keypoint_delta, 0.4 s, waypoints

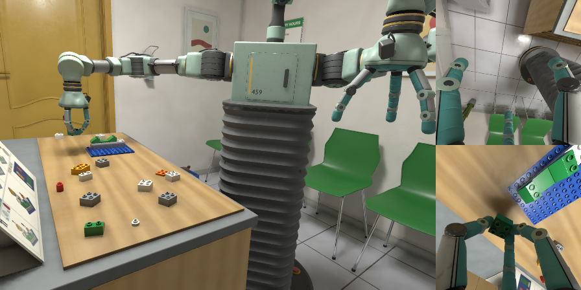R -522 205 941, -1 100 0, 83 0 -56, 20, tips 0 -37 147, 6 6 144, -5 6 144. L 319 48 486, 0 100 0, -98 0 22, 142, tips 0 82 147, 71 -41 147, -71 -41 147. Base. Camera 298, 1 23 97, 100 -6 0

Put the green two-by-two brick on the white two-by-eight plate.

R606495581519501496484500502t500513496i493494494m507492495 L500501500 B500500500
